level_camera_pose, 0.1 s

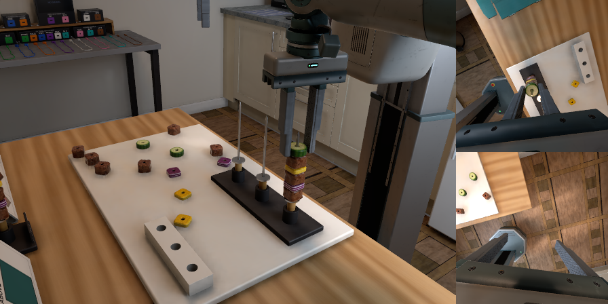R -79 202 1341, 0 100 0, -17 0 99, 128. L 127 308 624, 0 100 0, -95 0 -31, 36. Base. Camera 496, 1 46 89, 100 -1 0
R480551585500600500483500599128 L532577406500600500405500469036 B500500500

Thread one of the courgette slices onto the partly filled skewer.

L532577406500600500405500469052
